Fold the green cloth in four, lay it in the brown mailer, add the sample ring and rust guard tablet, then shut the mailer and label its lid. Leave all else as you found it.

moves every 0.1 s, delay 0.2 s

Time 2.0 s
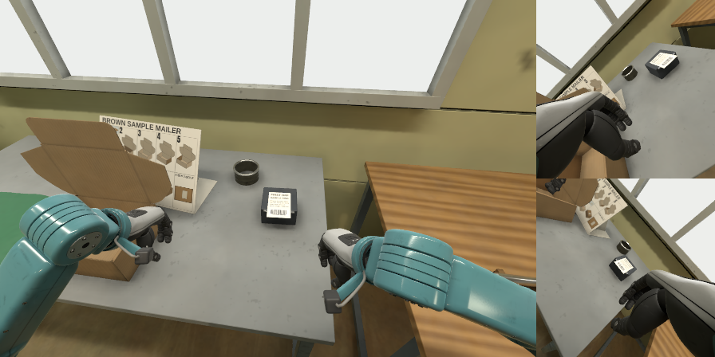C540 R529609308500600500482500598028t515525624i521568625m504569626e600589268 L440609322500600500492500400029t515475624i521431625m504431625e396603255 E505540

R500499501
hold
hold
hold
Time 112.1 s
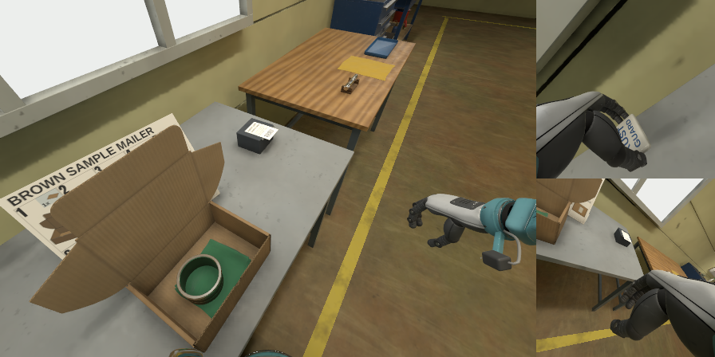C548 R583614312500600500466500594032t515523624i521571625m504570625e633541235 L312641310500600500592500460065t514494624i521414626m504414625e383590246 E500548

B498488528
B498484537
B497481546
B497477554
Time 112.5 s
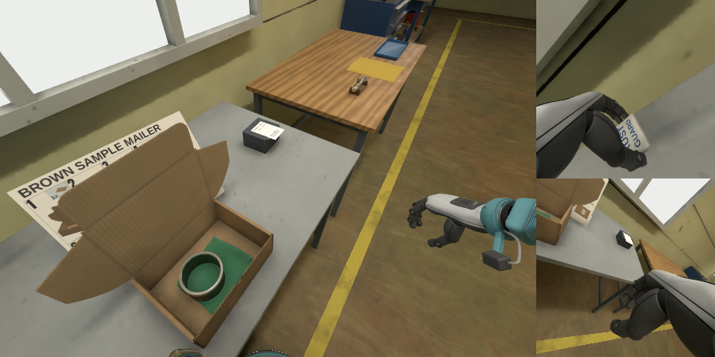C548 R583614312500600500466500594032t515523624i521571625m504570625e633541235 L312641310500600500592500460065t514494624i521414626m504414625e383590246 E500548

B497474561
B497472567
B497470572
B497468575
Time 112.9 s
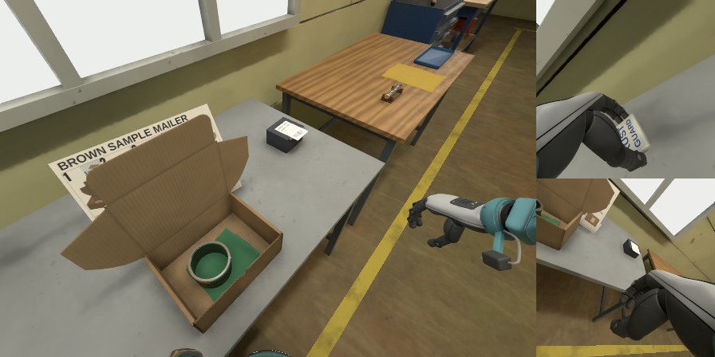C548 R583614312500600500466500594032t515523624i521571625m504570625e635541238 L312641310500600501592500460065t514494624i521414626m504414625e384590243 E500548

B497467578
Lt501486500i500509500 B496466580
B496466581
B497466580
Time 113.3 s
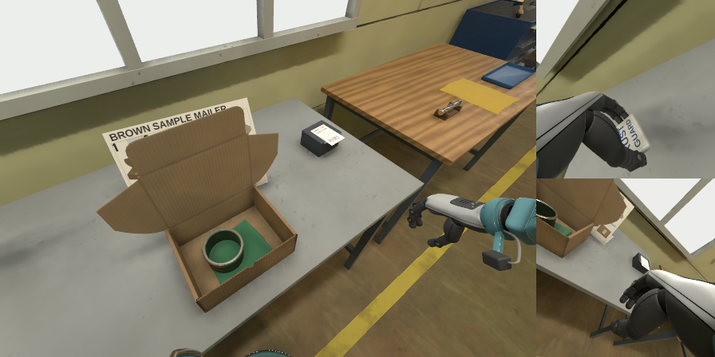C548 R583614312500600500466500594032t515523624i521571625m504570625e633541235 L312641310500600501592500460065t514494624i521414626m504414625e383590246 E500548

B497467577
B497469574
B497471570
B497473565
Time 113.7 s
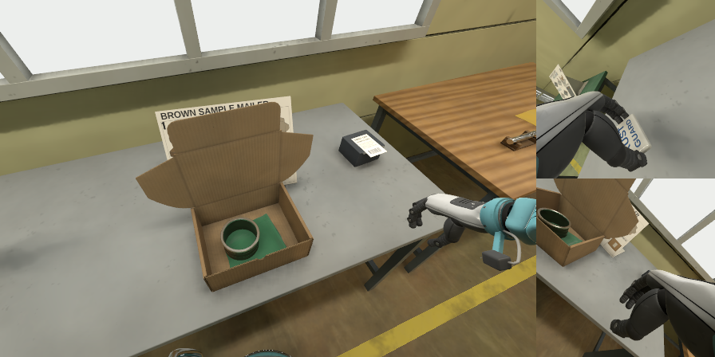C548 R583614312500600500466500594032t515523624i521571625m504570625e633541235 L312641310500600501592500460065t515495624i521415626m504414625e383590246 E500548

B497475558
L500500500499500501500 B497478551
B497482543
B498486535
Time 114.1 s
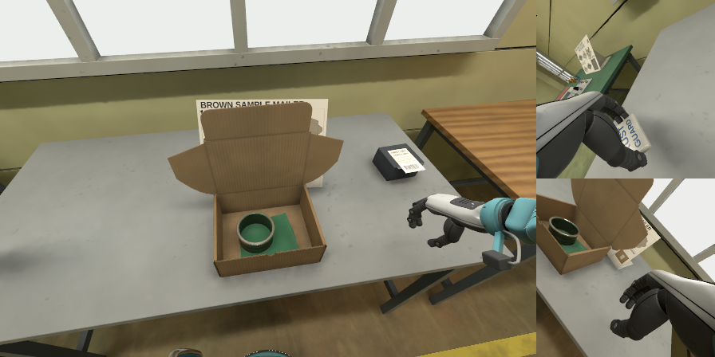C548 R583614312500600500466500594032t515523624i521571625m504570625e633541235 L312641310500600501592500460065t515495624i521415626m504414625e383590246 E500548

B498489525
B499493516
hold
hold
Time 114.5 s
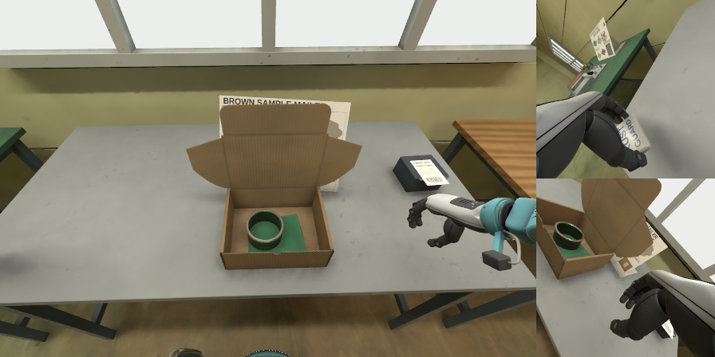C548 R583614312500600500466500594032t515523624i521571625m504570625e633541235 L312641310500600500592500460065t515495624i521415626m504414625e383590245 E500548

R499500500
hold
hold
hold
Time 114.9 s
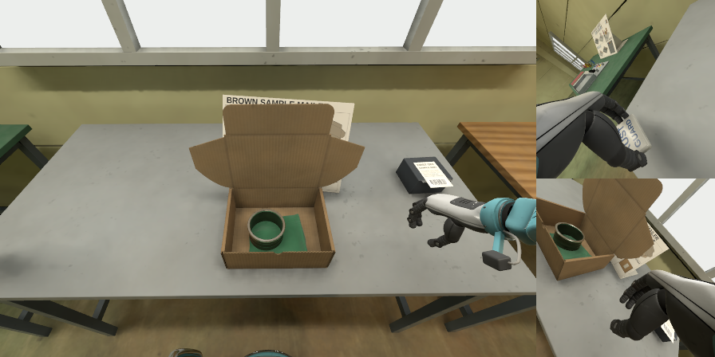C548 R583614312500600500466500594032t515523624i521571625m504570625e634541235 L312641310500600500592500460065t515495624i521415626m504414625e384590245 E500548

hold
L516498502500501500500
L533495504500502500500t502485500
L548494506500503500500
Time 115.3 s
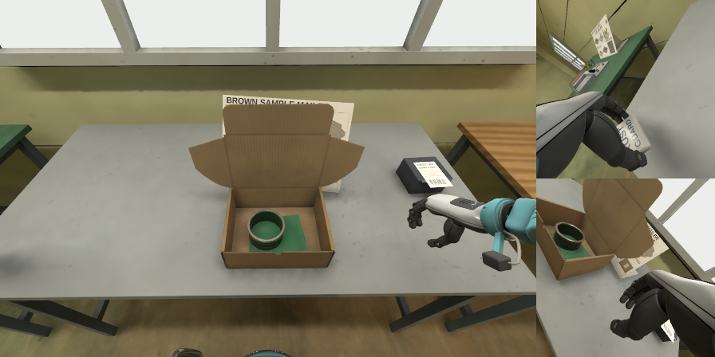C548 R583614312500600500466500594032t515523624i521571625m504570625e633541235 L312641310500600500592500460065t515495624i521415626m504414625e383590245 E500548

L554493507500504500500
L557493508500504500500
L557493508500504499500
L557493508499504499500
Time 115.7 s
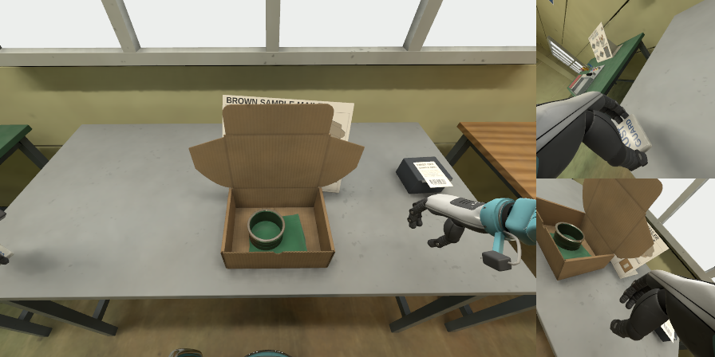C548 R583614312500600500466500594032t515523624i521571625m504570625e633541235 L329639312499600500590501457065t516494625i521414626m504414625e390598239 E500548

L557492509499504500500
L558493509500504500500
L558493508500504499500e518510499
L557493508500504499500e517508502
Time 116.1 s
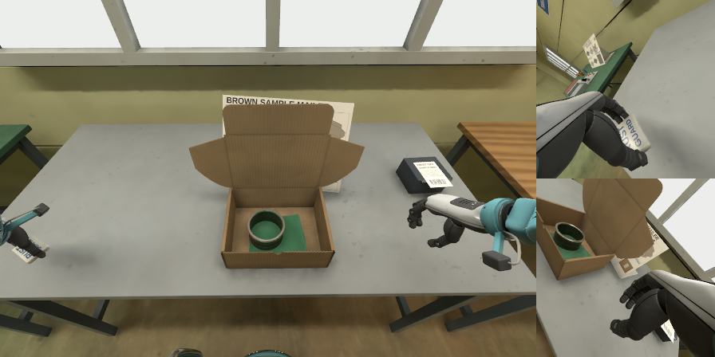C548 R583614312500600500466500594032t515523624i521571625m504570625e633541235 L353635315499600500588501452065t516494625i521414626m504414625e398604236 E500548

L556492508500504499500t499485499m500504499e518508505
L557493508500504499500e520509508
L558493508499505500500e520508509
L558493508499508500500e519506509
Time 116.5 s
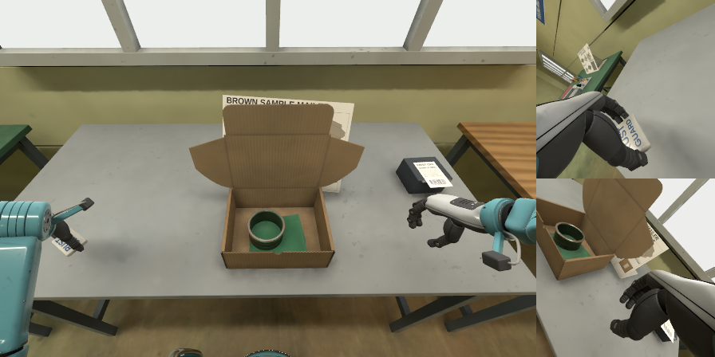C548 R583614312500600500466500594032t515523624i521571625m504570625e633541235 L377632318499600500585501447065t516494625i521414626m504414625e406608236 E500548

L557492508500511499500e517505508
L557493507500512499500e516504508
L557494507500513499500
L557493507500513500500
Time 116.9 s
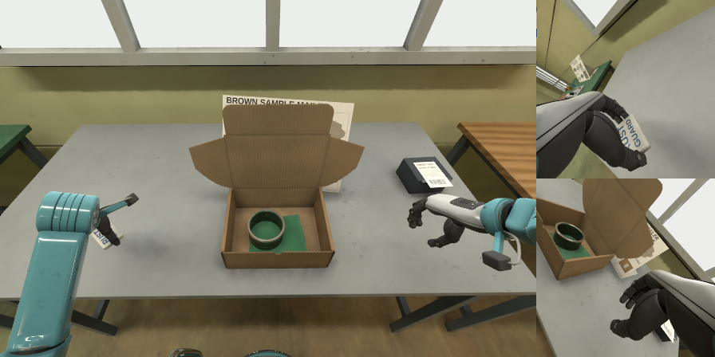C548 R583614312500600500466500594032t515523624i521571625m504570625e633541235 L401629322499600500579501438065t515494624i521414626m504413625e414611240 E500548

L557493507500513500500
L558493507500513499500e512500517
L558493507499514499500e507498520
L556493507499514500500t501486500m500505500e512497520
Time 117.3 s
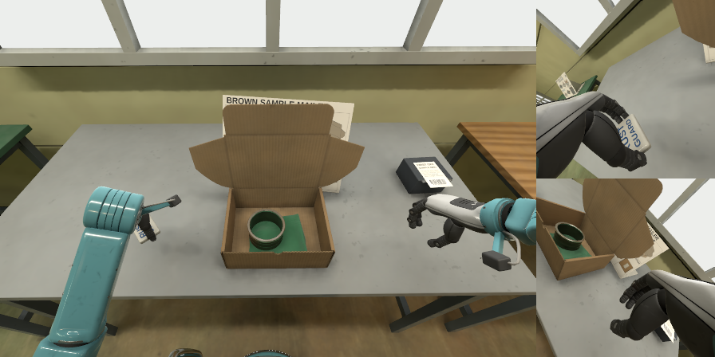C548 R583614312500600500466500594032t515523624i521571625m504570625e633541235 L425626324499600500566501425065t515494624i521414626m504413625e422613244 E500548

L557493507500513499500e521498518
L558494507500513499500
L558494507500514499500
L557494507500514500500
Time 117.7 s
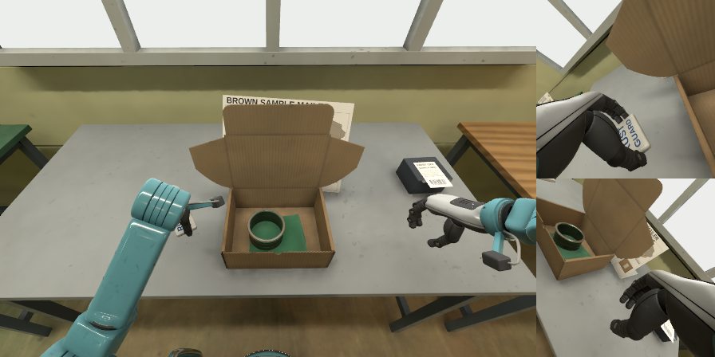C548 R583614312500600500466500594032t515523624i521571625m504570625e633541235 L449624327499600500550500414065t515494624i521414626m503413625e428612252 E500548

L557495506500514500500
L556496506500516499500
L556497506500519499500e515491520
L554498507500520499500e507488525
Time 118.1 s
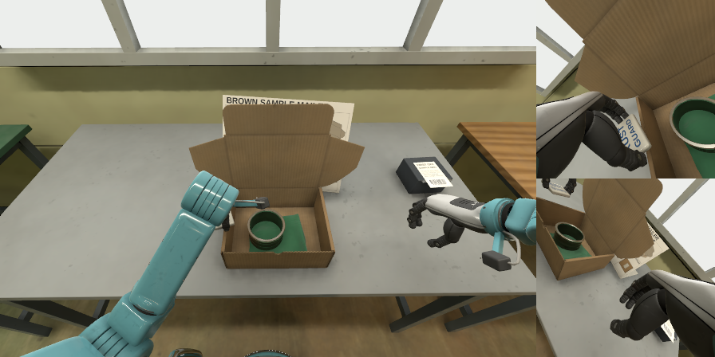C548 R583614312500600500466500594032t515523624i521571625m504570625e633541235 L473621330499600500532500405065t515494624i521414626m503414625e440610259 E500548

L551499507500520499500e502485529
L550500506500520499500e501482530
L549501506500520499500e502480530
L549501506500520499500e504477531
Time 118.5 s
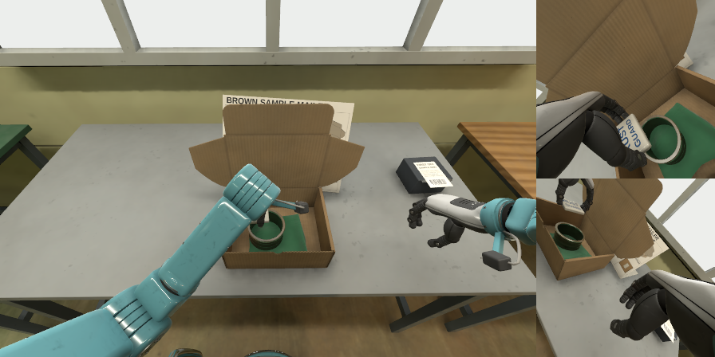C548 R583614312500600500466500594032t515523624i521571625m504570625e633541235 L495620332499600500505500400065t515494624i521414626m503414625e445605268 E500548

L547501505500519499500e505474531
L538500504500516499500e505476526
L528500504500512499500e505481518
L515500502e502490509
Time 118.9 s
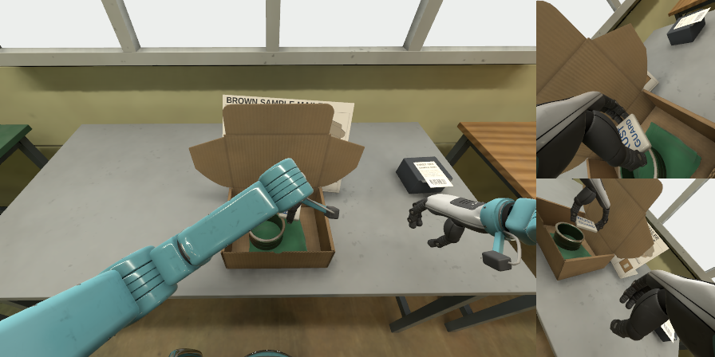C548 R583614312500600500466500594032t515523624i521571625m504570625e633541235 L515621334499600500477500403065t515494624i521414626m503414625e447595281 E500548

L505500501499502499500
hold
L499500500500500499500
hold
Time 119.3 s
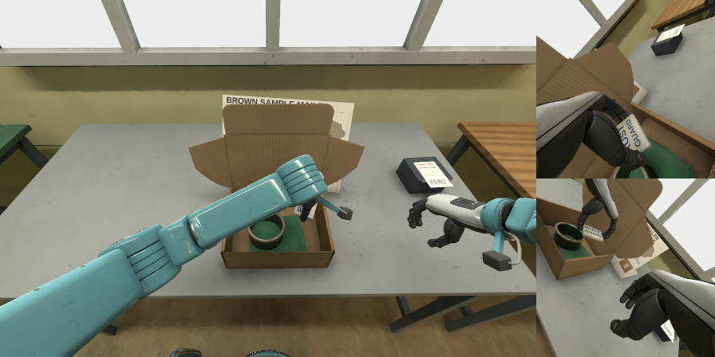C548 R583614312500600500466500594032t515523624i521571625m504570625e633541235 L523621335499600500467500406065t515494624i521414626m503414625e449590286 E500548

L500500500
L500508501e497499501
L500522501e494499502
L500537500e495504497
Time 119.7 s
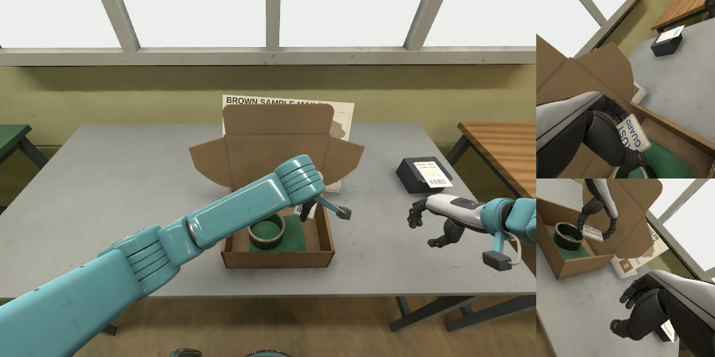C548 R583614312500600500466500594032t515523624i521571625m504570625e633541235 L523621335500600500467500406065t515494624i521414626m503414625e448590286 E500548

L500547500e498509492
L500551499e499506494
L500552500e500502498
L500544500e501497502
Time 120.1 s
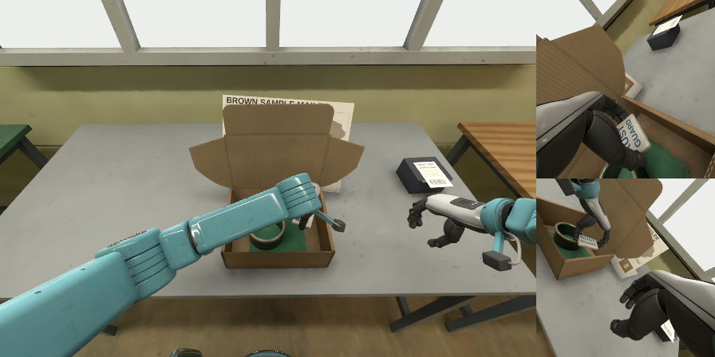C548 R583614312500600500466500594032t515523624i521571625m504570625e633541235 L523634336500600500467500406065t515494624i521414626m503414625e447592285 E500548

L500531500e502496504
L500518500e502495505
L500512500e501496503
L500507500e501497502
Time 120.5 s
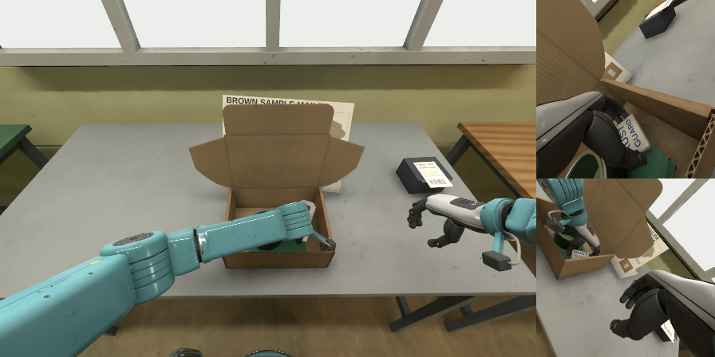C548 R583614312500600500466500594032t515523624i521571625m504570625e633541235 L523652336500600500467500406065t515494624i521414626m503414625e447591285 E500548

hold
hold
R492489507503499504500t500496500i500504500m500504500 Lm501505500
R483477515506497508500t500491500i500509500m500510500 L500500500t501491500i500504500m501502500
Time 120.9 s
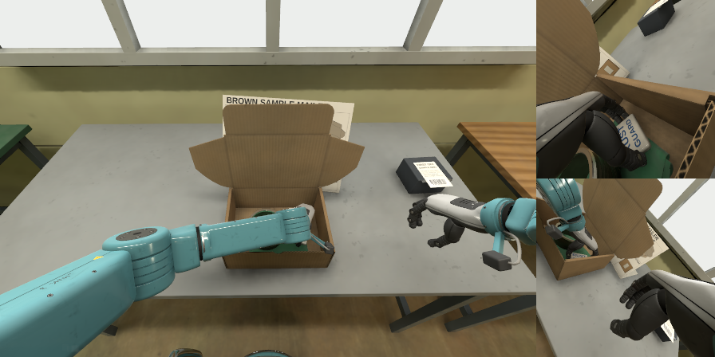C548 R583614312500600500466500594032t515523624i521571625m504570625e633541235 L523656336500600500467500406065t515494624i521414626m503414625e448590286 E500548

R476467521508496511500t500487500i500513500m500514500 L500499500t501500500i500496500m501496500
R472463524509496512500m500510500 L500497500t500507500i500491500m500492500
R471462525510496513500 L500484500t500508500i500491500m500492500
R470462526510496513500 L500470500
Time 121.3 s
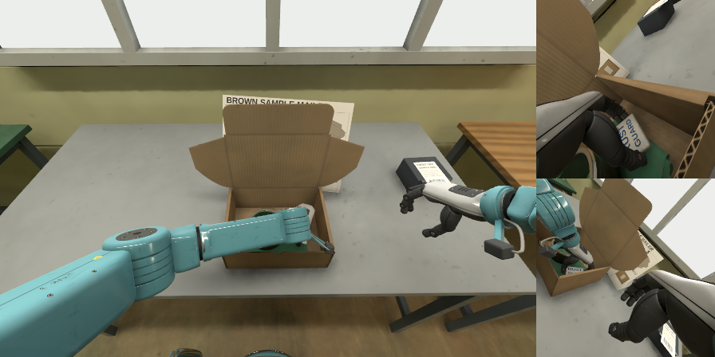C548 R576606317491599507463490592048t515515624i521579625m504579625e633542236 L523655336500600500467500406067t515494624i521413626m504412625e448590286 E500548

R469462526510496513500 L500456500
R467463525510495513500 L499448501i500500499
R467464524510495514500 L494445501e487481516
R467465524511495514500 L488448501501500499500t500499500e483481515
